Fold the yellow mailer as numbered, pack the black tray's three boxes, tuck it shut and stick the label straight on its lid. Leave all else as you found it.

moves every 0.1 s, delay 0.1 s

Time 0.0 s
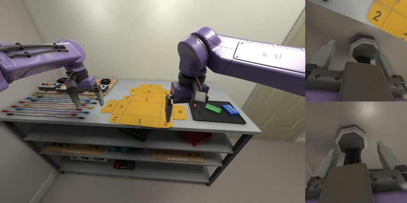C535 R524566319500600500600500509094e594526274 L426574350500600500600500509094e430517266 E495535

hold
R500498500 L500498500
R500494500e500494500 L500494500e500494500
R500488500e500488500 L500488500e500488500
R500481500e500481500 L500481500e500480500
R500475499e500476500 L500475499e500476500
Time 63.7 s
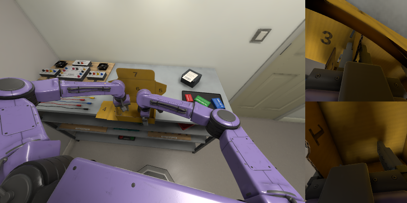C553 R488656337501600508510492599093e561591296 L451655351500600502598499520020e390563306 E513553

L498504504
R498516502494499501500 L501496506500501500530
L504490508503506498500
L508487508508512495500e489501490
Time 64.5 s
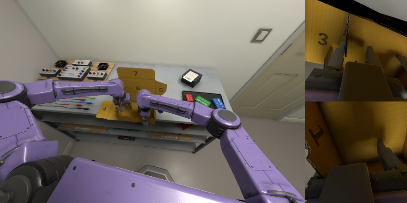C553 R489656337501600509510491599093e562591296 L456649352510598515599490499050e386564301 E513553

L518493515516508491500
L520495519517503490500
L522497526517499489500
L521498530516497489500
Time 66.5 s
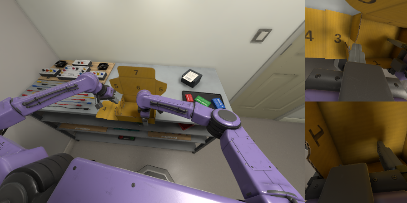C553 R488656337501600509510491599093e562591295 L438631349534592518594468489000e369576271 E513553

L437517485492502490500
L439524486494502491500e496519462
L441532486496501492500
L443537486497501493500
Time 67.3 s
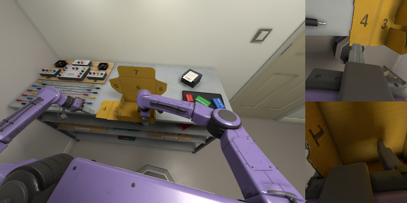C553 R489656337501600509510491599093e562591295 L400648338551586509586450490000e367586252 E513553

hold
hold
hold
hold
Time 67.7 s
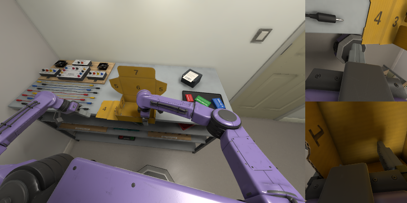C553 R488656337501600509510491599093e562591295 L397650337551586508586450490000e367586251 E513553

hold
L499503504
L499504506
L499505507
hold
L499504505
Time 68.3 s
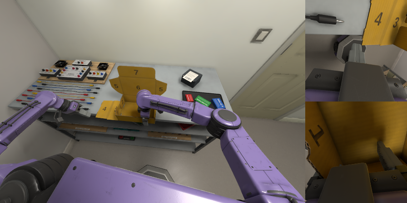C553 R488656337501600509510491599093e562591295 L397651338551586508586450490000e367586252 E513553

hold
hold
L520499508499500501500
L540496513498501503500
L556494515497502505500
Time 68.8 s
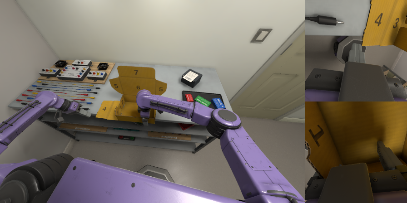C553 R489656337501600509510491599093e562591296 L400650339551586508586450490000e367585255 E513553

L559494514496502506500
L557496510496502506500
L552498506497501505500
L547500501497501505500
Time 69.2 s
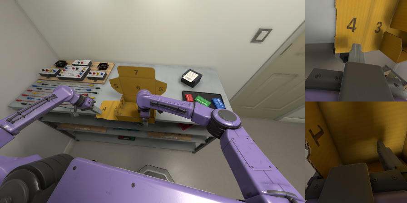C553 R488656337501600509510491599093e562591295 L421648342544590503590457490000e367579265 E513553

L544502498497501505500
L541503500497502505500
L538504504497502505500
L535503513496502506500
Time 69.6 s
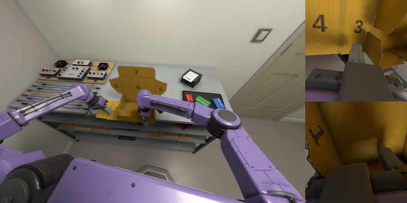C553 R488656337501600509510491599093e562591296 L434648341539592500592462490000e370574275 E513553

L532503517496501507500
L531502510496501508500
L531502495496502510500
L528502481496502510500
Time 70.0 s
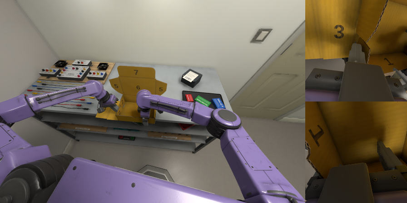C553 R488656337501600509510491599093e562591295 L446648343530595496595469490000e376567289 E513553

L523502473496502509500
L514502479
L507502490498500502500
hold
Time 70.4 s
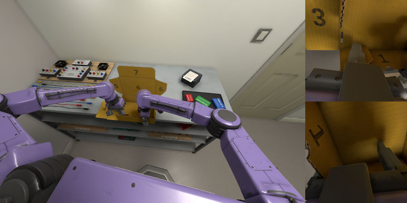C553 R488656337501600509510491599093e562591295 L453648335521597492597478489000e379565293 E513553

L498503504
L489503517500500496500
L477503531502499491500
L462502534504498488500
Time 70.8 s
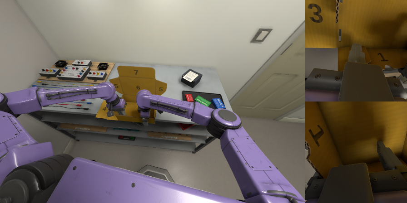C553 R488656337501600509510491599093e561591295 L452648337523597492597477489000e378566292 E513553

L450501526506497486500
L442499513506497487500
L439499503506497488500
L437501498505497490500
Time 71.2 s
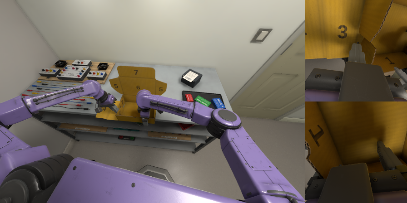C553 R489656337501600509510491599093e562591295 L436647344538593499592463490000e370574275 E513553

L437504495504498491500
L437508493503498493500
L436512492502498494500
L436514492502498495500
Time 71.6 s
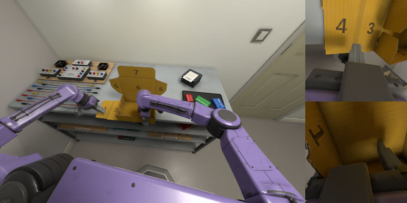C553 R489656337501600509510491599093e562591295 L415647341547588506588454490000e367584258 E513553

L440514493502499495500
L457511495501499497500
hold
hold
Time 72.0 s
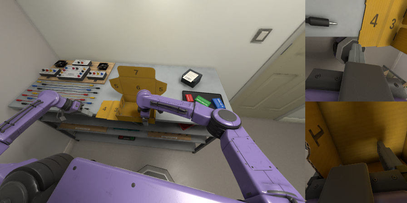C553 R489656337501600509510491599093e562591296 L397651338552585509586449490000e367587252 E513553

hold
L499503504
hold
L503512503
L511529501
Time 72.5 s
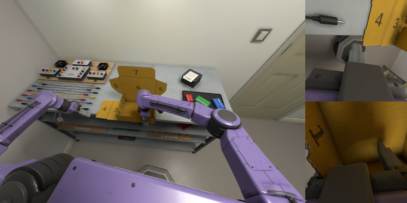C553 R488656337501600509510491599093e562591295 L396651338551585509586450490000e367587252 E513553

L519535500499499500500
L524525500
L524501502
L520476502
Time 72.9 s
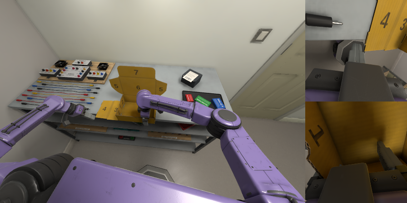C553 R489656337501600509510491599093e562591295 L403659337551586509586450491000e367586254 E513553

L518458502
L526450502
R499516500 L533450502
L537454503
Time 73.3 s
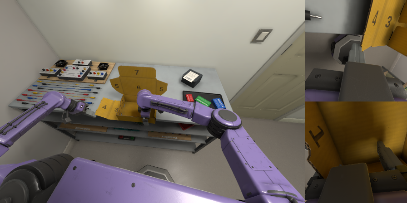C553 R489656337501600509510491599093e562591296 L409646337551586509586450492000e367586251 E513553

L540460505
L545467509
L547475516499500500500
L546483524499501501500
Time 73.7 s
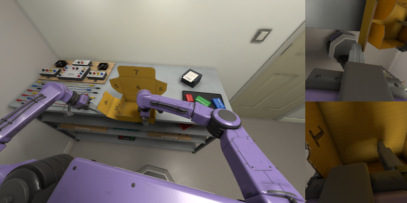C553 R489656337501600509510491599093e562591296 L423632337551586509586450492000e367582256 E513553

L542493530498501502530
R499516500 L537502531498501504500
L533512528498501507540
L529522522499500511540
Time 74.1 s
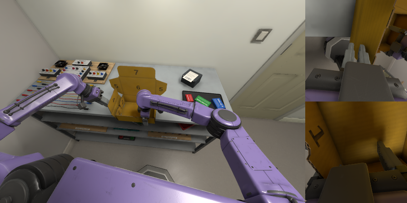C553 R489656337501600509510491599093e562591295 L437629345547588507588453491039e369574272 E513553

L525528517501500515540
L523529513504499518527
L517530512507498519500
L510530513511498518500
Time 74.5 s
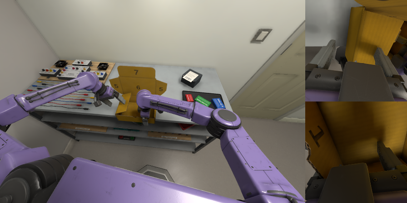C553 R488656337501600509510491599093e562591295 L446638350528595509596472491094e374569286 E513553

R499510500 L500530514514498517500
R498500500 L492528515515498517500
R505494500 L484524515515499517500
R518494499e518498499 L478520514515499517500
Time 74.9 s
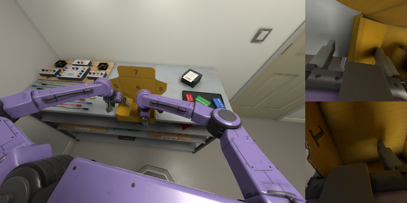C553 R489655336501600506510494599093e562590294 L445646353509596525599493490094e378567290 E513553

R527495497e527501497 L474513511515500513500
R525497496 L474506508515500508500
R518499497 L476500507513500503500
R513501499 L478498505
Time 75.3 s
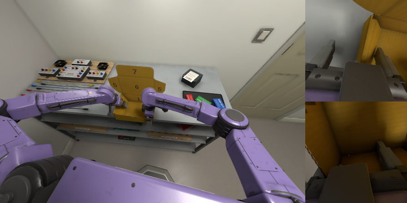C553 R495654335499600503508497600094e569590294 L438649356499591541599505490094e375570286 E513553

R513501501 L478501505
L483505503
R509501501 L489509503
L490513502
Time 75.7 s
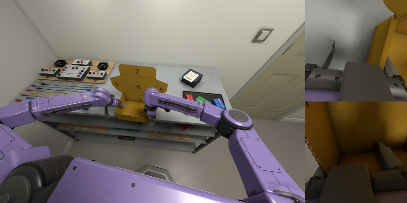C553 R497654334500600503505497600094e571590293 L435650356500590543599505489094e374571283 E513553

L490516502
L490519502
L491519502
L491517502
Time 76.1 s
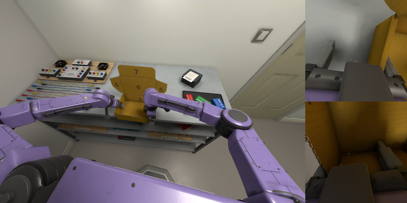C553 R497654335501600503504497600094e570590294 L435652357502589545599504489094e374572284 E513553

L491515502499499504500
hold
hold
hold
